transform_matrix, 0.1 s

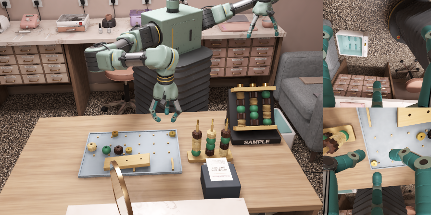R 468 -410 202, 1 0 -100, -96 -27 -1, 45, tips 0 -31 146, 27 15 147, -27 15 146. L 350 285 340, 0 0 -100, 0 -100 0, 142, tips 0 82 147, 71 -41 147, -71 -41 147. Base. Camera 1208 -1007 859, -66 52 -54, 62 78 -2
right matrix: 0.270 -0.963 0.005 0.468 -0.963 -0.270 0.002 -0.410 -0.001 -0.006 -1.000 0.202; gripper: 0.045; thumb: 0.000 -0.031 0.146; index: 0.027 0.015 0.147; middle: -0.027 0.015 0.146
left matrix: 1.000 0.000 -0.002 0.350 0.000 -1.000 -0.001 0.285 -0.002 0.001 -1.000 0.340; gripper: 0.142; thumb: 0.000 0.082 0.147; index: 0.071 -0.041 0.147; middle: -0.071 -0.041 0.147
base: 0.000 0.000 0.000

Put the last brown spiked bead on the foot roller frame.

right matrix: 0.313 -0.950 0.004 0.430 -0.950 -0.313 0.003 -0.450 -0.002 -0.005 -1.000 0.172; gripper: 0.046; middle: -0.026 0.015 0.146
left matrix: 1.000 0.000 -0.001 0.351 0.000 -1.000 -0.001 0.285 -0.001 0.001 -1.000 0.340
